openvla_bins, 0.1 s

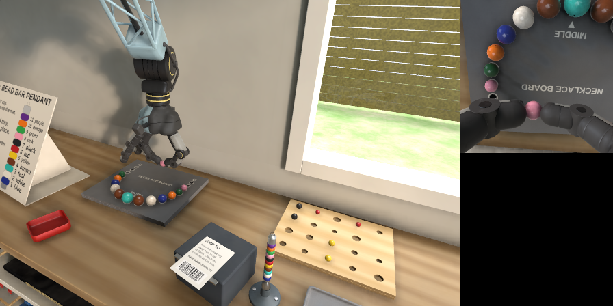R -192 30 798, -5 89 45, -92 -22 33, 12, tips 0 -22 158, 30 111 168, 0 14 160, -30 111 168. Camera 480, 3 -90 -44

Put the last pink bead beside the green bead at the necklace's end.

111 126 136 128 127 127 0 128 128 128 128 128 128 128 128 128 128 128 128
